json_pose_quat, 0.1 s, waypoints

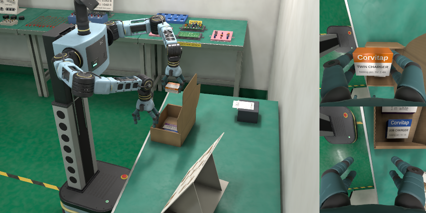R 460 -162 139, 1 0 -100, 100 1 1, 82, tips 19 -49 131, 19 49 132, -19 49 131, -19 -49 131. L 498 121 193, -1 0 -100, 100 1 -1, 69, tips 19 43 131, 19 -42 131, -19 -42 131, -19 43 131. Base. Camera 1132 -1568 1193, -33 78 -53, 93 38 -2
{"right": {"position": [0.460, -0.162, 0.139], "rotation": [0.001, 0.704, 0.710, 0.004], "gripper": 0.082, "thumb": [0.019, -0.049, 0.131], "index": [0.019, 0.049, 0.132], "middle": [-0.019, 0.049, 0.131], "ring": [-0.019, -0.049, 0.131]}, "left": {"position": [0.498, 0.121, 0.193], "rotation": [0.004, -0.704, -0.710, 0.002], "gripper": 0.069, "thumb": [0.019, 0.043, 0.131], "index": [0.019, -0.042, 0.131], "middle": [-0.019, -0.042, 0.131], "ring": [-0.019, 0.043, 0.131]}, "base": [0.000, 0.000, 0.000]}

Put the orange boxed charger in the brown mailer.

{"right": {"position": [0.459, -0.162, 0.140], "rotation": [0.000, 0.708, 0.707, 0.000], "gripper": 0.081, "ring": [-0.019, -0.048, 0.131]}, "left": {"position": [0.541, 0.081, 0.149], "rotation": [-0.002, -0.708, -0.706, 0.001], "gripper": 0.054, "thumb": [0.019, 0.034, 0.131], "index": [0.019, -0.028, 0.130], "middle": [-0.019, -0.028, 0.130], "ring": [-0.019, 0.028, 0.130]}, "base": [-0.001, 0.000, 0.001]}
